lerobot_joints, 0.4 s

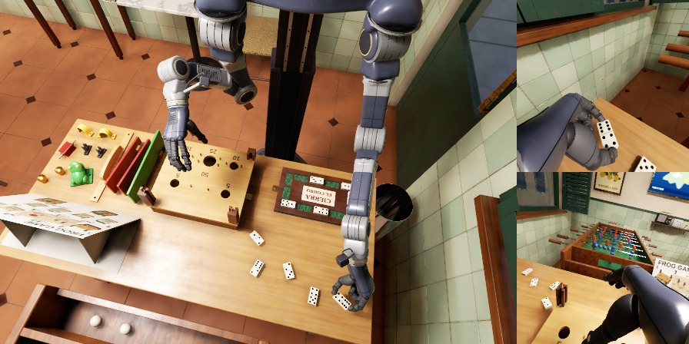R joints 14 -13 42 138 57 -92 -11, 330 -271 1054, 30 40 -87, 95 -23 22, 96, tips 15 -12 123, 21 106 124, 4 106 125, -13 107 122, -28 104 102. L joints 17 28 -32 60 -12 -43 84, 663 200 842, 41 -36 -84, -65 -76 0, 29, tips 15 -15 124, 15 -75 125, 6 -44 68, -10 -41 61, -21 -40 55. Torso joints 670. Base. Camera 776 -63 1789, -48 -3 -88, -9 100 2
{"right_j1.pos": 14.0, "right_j2.pos": -12.8, "right_j3.pos": 41.5, "right_j4.pos": 138.3, "right_j5.pos": 57.4, "right_j6.pos": -91.5, "right_j7.pos": -10.6, "right_grip.pos": 100, "right_thumb_x.pos": 14.9, "right_thumb_y.pos": -12.0, "right_thumb_z.pos": 123.1, "right_index_x.pos": 21.1, "right_index_y.pos": 105.6, "right_index_z.pos": 124.2, "right_middle_x.pos": 3.9, "right_middle_y.pos": 106.3, "right_middle_z.pos": 125.3, "right_ring_x.pos": -12.6, "right_ring_y.pos": 106.7, "right_ring_z.pos": 121.6, "right_little_x.pos": -28.2, "right_little_y.pos": 104.3, "right_little_z.pos": 102.2, "left_j1.pos": 16.9, "left_j2.pos": 28.3, "left_j3.pos": -32.3, "left_j4.pos": 60.1, "left_j5.pos": -11.8, "left_j6.pos": -42.7, "left_j7.pos": 84.0, "left_grip.pos": 30, "left_thumb_x.pos": 14.9, "left_thumb_y.pos": -15.3, "left_thumb_z.pos": 124.3, "left_index_x.pos": 15.2, "left_index_y.pos": -74.7, "left_index_z.pos": 125.0, "left_middle_x.pos": 6.4, "left_middle_y.pos": -43.6, "left_middle_z.pos": 68.3, "left_ring_x.pos": -9.6, "left_ring_y.pos": -40.6, "left_ring_z.pos": 60.7, "left_little_x.pos": -20.7, "left_little_y.pos": -39.8, "left_little_z.pos": 55.0, "t1.pos": 670.3, "forward.pos": 0.0, "left.pos": 0.0, "turn_left.pos": 0.0}

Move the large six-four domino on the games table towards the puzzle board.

{"right_j1.pos": 13.9, "right_j2.pos": -12.8, "right_j3.pos": 41.4, "right_j4.pos": 138.2, "right_j5.pos": 57.2, "right_j6.pos": -91.4, "right_j7.pos": -10.6, "right_grip.pos": 100, "right_thumb_x.pos": 14.9, "right_thumb_y.pos": -12.0, "right_thumb_z.pos": 123.1, "right_index_x.pos": 21.1, "right_index_y.pos": 105.6, "right_index_z.pos": 124.3, "right_middle_x.pos": 3.9, "right_middle_y.pos": 106.3, "right_middle_z.pos": 125.3, "right_ring_x.pos": -12.6, "right_ring_y.pos": 106.7, "right_ring_z.pos": 121.6, "right_little_x.pos": -28.2, "right_little_y.pos": 104.3, "right_little_z.pos": 102.2, "left_j1.pos": 11.8, "left_j2.pos": 11.7, "left_j3.pos": -31.4, "left_j4.pos": 80.8, "left_j5.pos": -32.0, "left_j6.pos": -59.7, "left_j7.pos": 103.6, "left_grip.pos": 15, "left_thumb_x.pos": 15.9, "left_thumb_y.pos": -33.1, "left_thumb_z.pos": 121.3, "left_index_x.pos": 17.1, "left_index_y.pos": -57.1, "left_index_z.pos": 121.1, "left_middle_x.pos": 6.5, "left_middle_y.pos": -43.6, "left_middle_z.pos": 64.5, "left_ring_x.pos": -9.6, "left_ring_y.pos": -41.6, "left_ring_z.pos": 56.7, "left_little_x.pos": -21.1, "left_little_y.pos": -41.0, "left_little_z.pos": 52.3, "t1.pos": 670.3, "forward.pos": -0.1, "left.pos": -0.2, "turn_left.pos": 0.0}
